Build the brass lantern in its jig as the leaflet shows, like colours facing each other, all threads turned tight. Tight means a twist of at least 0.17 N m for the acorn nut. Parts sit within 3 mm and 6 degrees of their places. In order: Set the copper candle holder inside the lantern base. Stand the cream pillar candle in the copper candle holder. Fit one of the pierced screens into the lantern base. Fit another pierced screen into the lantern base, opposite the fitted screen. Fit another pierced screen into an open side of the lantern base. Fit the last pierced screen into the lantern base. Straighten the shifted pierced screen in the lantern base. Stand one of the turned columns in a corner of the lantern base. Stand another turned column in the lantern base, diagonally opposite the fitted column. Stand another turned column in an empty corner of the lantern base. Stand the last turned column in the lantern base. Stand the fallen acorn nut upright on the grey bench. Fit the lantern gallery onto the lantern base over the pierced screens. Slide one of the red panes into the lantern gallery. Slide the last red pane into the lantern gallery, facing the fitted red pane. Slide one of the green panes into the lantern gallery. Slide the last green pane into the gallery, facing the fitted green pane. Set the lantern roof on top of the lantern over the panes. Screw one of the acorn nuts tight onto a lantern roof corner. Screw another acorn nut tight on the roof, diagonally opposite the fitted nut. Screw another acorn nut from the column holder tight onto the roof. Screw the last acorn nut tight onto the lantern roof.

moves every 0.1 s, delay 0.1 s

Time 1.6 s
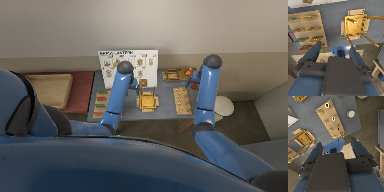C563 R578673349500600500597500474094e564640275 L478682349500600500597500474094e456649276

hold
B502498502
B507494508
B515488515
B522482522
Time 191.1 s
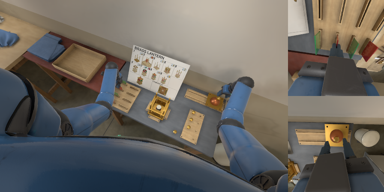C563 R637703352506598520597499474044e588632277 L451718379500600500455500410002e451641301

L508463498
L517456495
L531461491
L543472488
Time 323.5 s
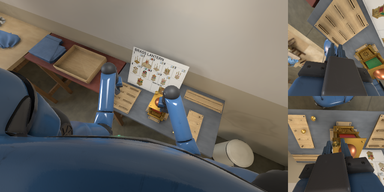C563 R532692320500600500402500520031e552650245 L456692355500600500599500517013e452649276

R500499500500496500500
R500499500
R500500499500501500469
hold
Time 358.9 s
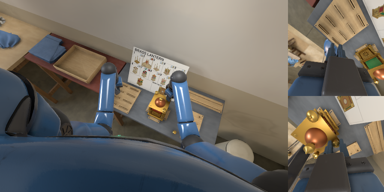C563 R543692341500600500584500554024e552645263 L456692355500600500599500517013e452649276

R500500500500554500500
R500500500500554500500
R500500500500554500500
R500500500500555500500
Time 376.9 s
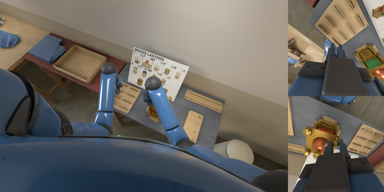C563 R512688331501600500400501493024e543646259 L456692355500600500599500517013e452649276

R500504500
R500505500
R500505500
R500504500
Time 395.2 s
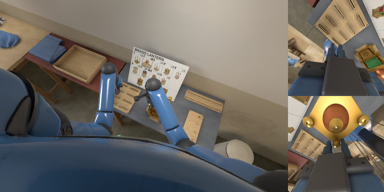C563 R511692331500600500555500417031e544646259 L456692355500600500599500517013e452649276

R500500499500446501500
R500499500500446500500
R500499500500445500500
R500500500500445500500
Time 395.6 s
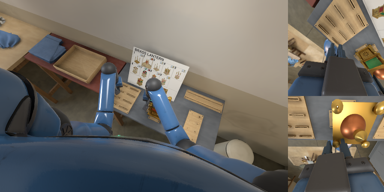C563 R511692331500600500599500485031e544646259 L456692355500600500599500517013e452649276

R500500500500446500500
R500500500500446500500
R500500500501446500500
R500500500501446500500
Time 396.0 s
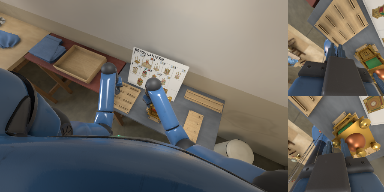C563 R511692331500600499577501564031e544646259 L456692355500600500599500517013e452649276

R500500499500446500500
R500499499500446500500
R500499500500446500500
R500500500500445500500
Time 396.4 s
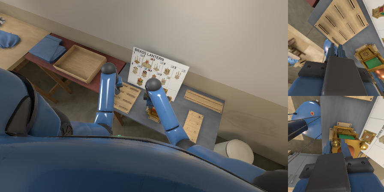C563 R511692331500600500505500600031e544646259 L456692355500600500599500517013e452649276

R500500500500445500500
R500500500500446500500
R500500500500446500500
R500500500500446500500
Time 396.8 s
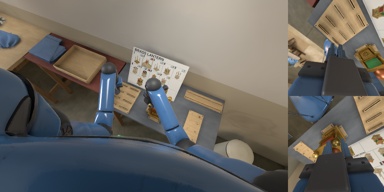C563 R511692331500600500429500570031e544646259 L456692355500600500599500517013e452649276

R500499500500448500489
R500499500500460501500
R500500500500474501500
R500500500500487500500
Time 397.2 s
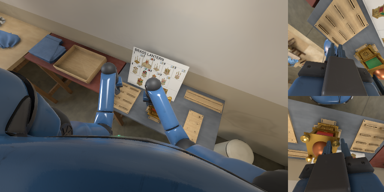C563 R511692331500600499400500504031e544646259 L456692355500600500599500517013e452649276

hold
hold
hold
R500500500501500500495
hold
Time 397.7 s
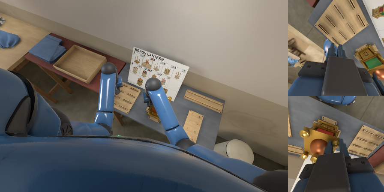C563 R511692331500600499400500492024e543646259 L456692355500600500599500517013e452649276

hold
R500500499500524500500
R500500499500547500500
R500500499499553500500
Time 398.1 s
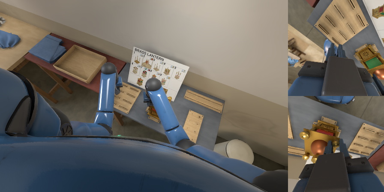C563 R511692331500600500400500507024e544646259 L456692355500600500599500517013e452649276

R500500499499554500500
R499500500500554500500
R499500500500554500500
R499500500500555500500
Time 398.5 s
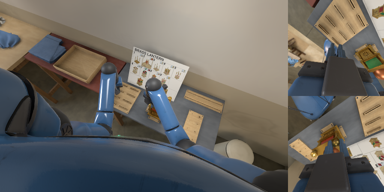C563 R511692331500600500437500578024e544646259 L456692355500600500599500517013e452649276

R499500500500555500500
R499500500500554500500
R499500500500554500500
R499500500500554500500
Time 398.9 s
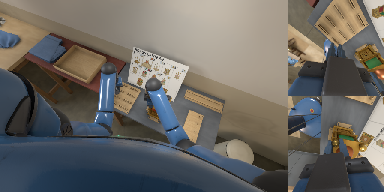C563 R511692331500600500516500599024e544646259 L456692355500600500599500517013e452649276

R499500500500554500500
R499500501500555500500
R499500501500555500500
R499500501500554500500
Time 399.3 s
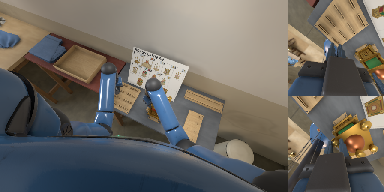C563 R511692331500600500584500554024e543646259 L456692355500600500599500517013e452649277

R499500501500554500500
R500500501500555500500
R500500501500555500500
R500500501500554500500
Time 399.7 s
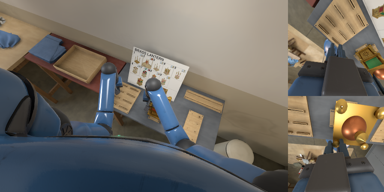C563 R511692331500600499596500473024e543646259 L456692355500600500599500517013e452649277

R500500501500554500500
R500500501500555500500
R500500501500554500500
R500500501500554499500
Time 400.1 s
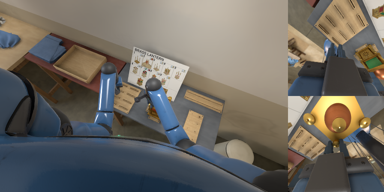C563 R511692331499600499545500411024e544646259 L456692355500600500599500517013e452649277

R500500500500555499500
R500500500500555500500
R500500500500552500510
R500500500500540500507
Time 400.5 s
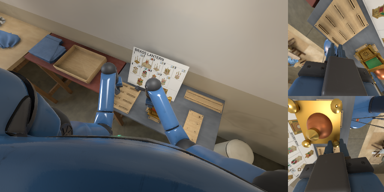C563 R511692331500600500463500407024e544646259 L456692355500600500599500517013e452649276

R500500500500522500500
R500500500500490500500
R500500500500462500500
R500500500500450500500
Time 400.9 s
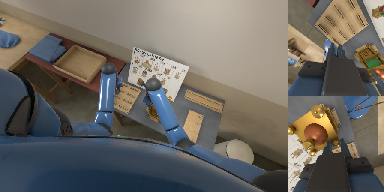C563 R511692331500600500439500421031e544646259 L456692355500600500599500517013e452649276

R500500500500448500500
R500500499500448500500
R500499499500448500500
R500499500500448500500
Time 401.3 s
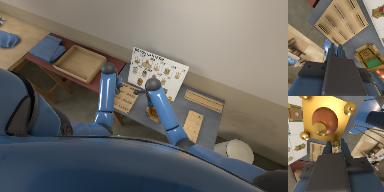C563 R511692331500600500513500401031e544646259 L456692355500600500599500517013e452649276

R500500500500448501500
R500500500500448501500
R500500500500448500500
R500500500500448500500
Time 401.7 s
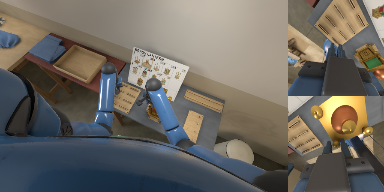C563 R511692331499600500580500440031e544646259 L456692355500600500599500517013e452649276

R500500500500448500500
R500500500500448500500
R500499499500448500500
R500499499500448500500
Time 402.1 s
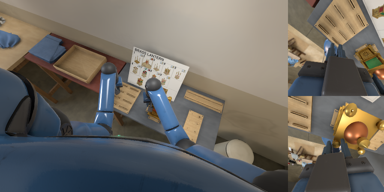C563 R511692331500600499599500516031e544646259 L456692355500600500599500517013e452649276

R500500500501448500500
R500500500500447500500
R500500500500448500500
R500500500500448500500
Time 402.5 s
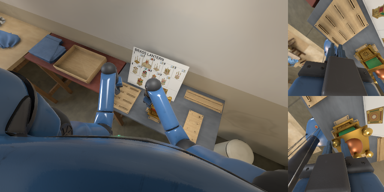C563 R511692331500600500557500582031e544646259 L456692355500600500599500517013e452649276

R500500500500448500500
R500499500500448500500
R500499500500450500500
R500500500500461500500
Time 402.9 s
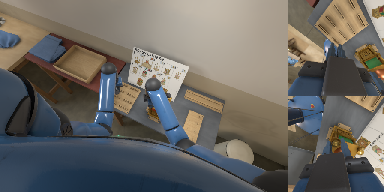C563 R511692331500600500481500598031e544646259 L456692355500600500599500517013e452649276

R500500499500475500500
R500500499500488501500
R500500500500496500500
hold
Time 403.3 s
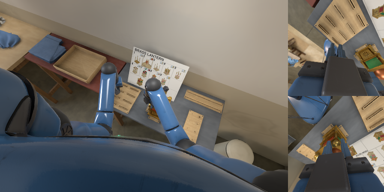C563 R511692331500600500442500582031e544646259 L456692355500600500599500517013e452649276

R500499500500500500469
hold
hold
hold
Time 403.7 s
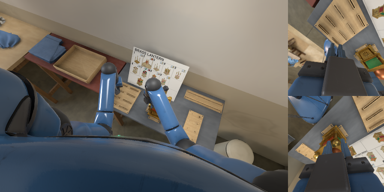C563 R511692331500600499441500581027e544646259 L456692355500600500599500517013e452649276

hold
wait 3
R500500500501522500500
R500500500501543500500
R500500500500549500500
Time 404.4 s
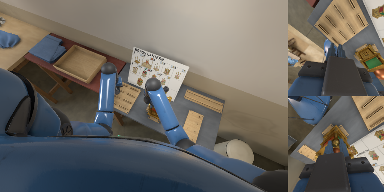C563 R511692331500600500453500588024e544646259 L456692355500600500599500517013e452649276

R500500500500550500500
R500500500500550500500
R500500500500550500500
R500500500500550500500
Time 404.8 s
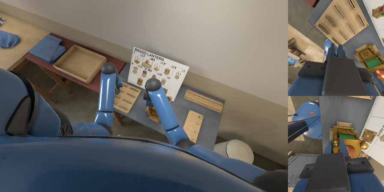C563 R511692331500600500527500596024e544646259 L456692355500600500599500517013e452649276

R500500500500550500500
R500500500500550500500
R500500500500550500500
R500500500500550500500
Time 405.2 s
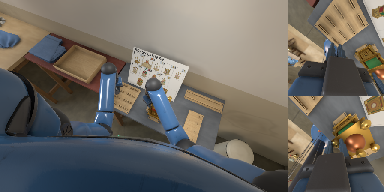C563 R511692331500600500587500550024e544646259 L456692355500600500599500517013e452649276

R500500500500550500500
R500500500500550500500
R500500500500550500500
R500500500500546500500
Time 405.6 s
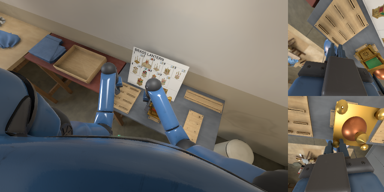C563 R511692331500600500597500476024e544646259 L456692355500600500599500517013e452649276

R500500500500541500500
R500500500500539500500
R500500500500539500500
R500500500500539500500
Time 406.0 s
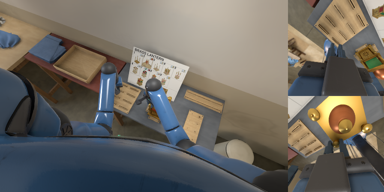C563 R511692331500600500562500421024e544646259 L456692355500600500599500517013e452649276

R500500500500536500500
R499500500500523500500
hold
hold
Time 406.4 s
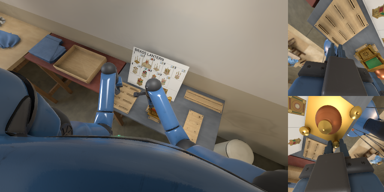C563 R511692331500600500518500402024e544646259 L456692355500600500599500517013e452649276

R500500500
hold
hold
R500500500500500500510
R500500500500500500509
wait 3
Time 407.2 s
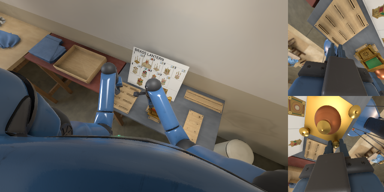C563 R511692331500600500517500401024e544646259 L456692355500600500599500517013e452649276

hold
R500500500
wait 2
R500490500
R501480499
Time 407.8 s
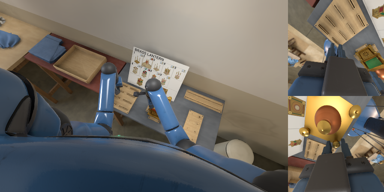C563 R511692331500600500517500401033e544646259 L456692355500600500599500517013e452649276

R503474496502501501500
R507472491504503502500
R518482479504507502500
R528495467503511502500
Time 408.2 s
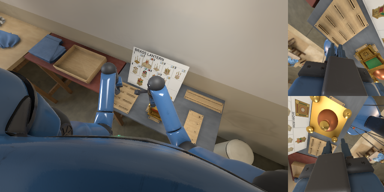C563 R514681327498600504513505401033e545647257 L456692355500600500599500517013e452649276

R534506462502513501500
R537512464500513500500
R540514469499512499500
R542514474498512499500
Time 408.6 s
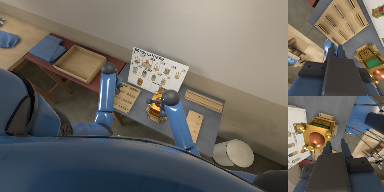C563 R529684312498600507494507400033e553650239 L456692355500600500599500517013e452649277

R545515480497513499500
R547514486497513499500
R549514489497512499500
R547515491497511499500
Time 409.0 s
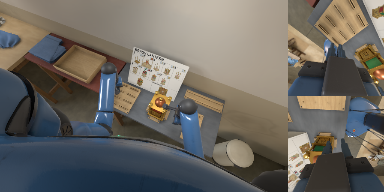C563 R550690304499600503475503403033e556650225 L456692355500600500599500517013e452649276

R534516494498508499500
R520514498499505499500
R509509500
hold
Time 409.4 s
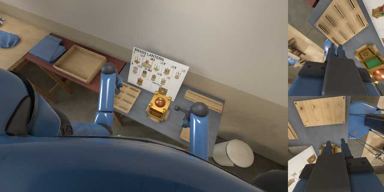C563 R563696301500600500464500407033e554650223 L456692355500600500599500517013e452649276

R500500500
hold
hold
hold
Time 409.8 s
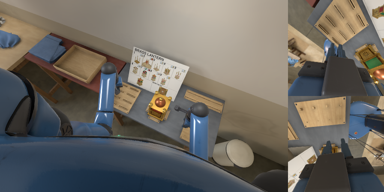C563 R563697301500600500464500407033e554650222 L456692355500600500599500517013e452649276

hold
hold
hold
hold
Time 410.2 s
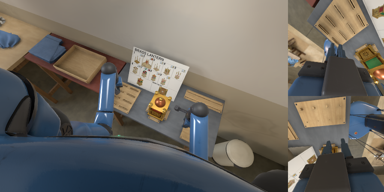C563 R563697301500600500464500407033e554650222 L456692355500600500599500517013e452649276

done
